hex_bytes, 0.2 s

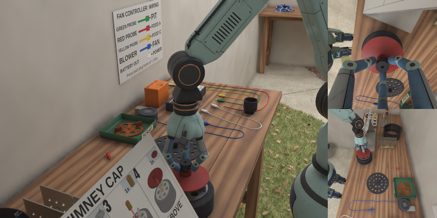R 39 485 704, -1 100 0, -81 0 59, 33, tips 0 -25 146, 21 11 146, -21 14 146. Base. Camera 618, -2 42 91, 100 4 0

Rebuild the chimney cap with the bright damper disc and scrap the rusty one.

8038017FB8018007CDB638007F180481880F8047F4801803800800800
